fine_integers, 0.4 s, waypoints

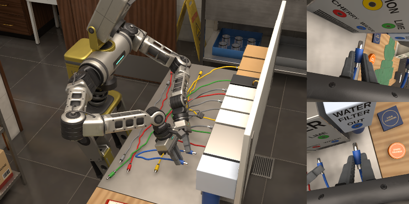R 489 -315 216, 43 -2 -90, -4 -100 0, 14. L 485 -176 135, 44 -63 -64, 1 -71 71, 14. Base. Camera 812 -1283 1297, -31 72 -62, 93 36 -4
48900,-31472,21577,30538,-635,6863,1436,48502,-17565,13547,23079,2266,5272,1436,0,0,0

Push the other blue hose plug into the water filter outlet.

51877,-32910,18137,30586,160,6975,35,51756,-22030,8905,23080,2276,5272,16,11,1,-1
